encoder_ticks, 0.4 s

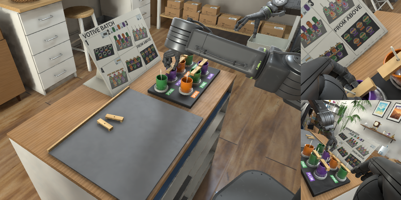R joints 82 72 -84 93 139 -52 -46, 520 -257 187, -3 44 -90, 59 73 34, 81, tips 13 -10 103, 18 89 104, 3 90 105, -11 90 102, -24 88 86. L joints 101 29 -119 93 59 -67 99, 607 148 87, 0 0 -100, -92 -39 0, 14, tips 12 -24 105, 20 -50 106, 5 -51 105, -8 -35 47, -18 -35 43. Torso joints 634. Base. Camera -129 807 662, 63 -46 -62, -59 -81 1
2982,2862,1089,3111,3624,1458,1527,81,13,-10,103,18,89,104,3,90,105,-11,90,102,-24,88,86,3203,2382,695,3105,2721,1286,3170,14,12,-24,105,20,-50,106,5,-51,105,-8,-35,47,-18,-35,43,634,0,0,2048

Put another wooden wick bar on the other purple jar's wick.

2982,2862,1089,3111,3624,1457,1527,81,13,-10,103,18,89,104,3,90,105,-11,90,102,-24,88,86,3201,2381,695,3104,2720,1287,3170,17,12,-22,105,19,-52,106,5,-53,106,-8,-35,47,-18,-35,43,634,0,0,2048
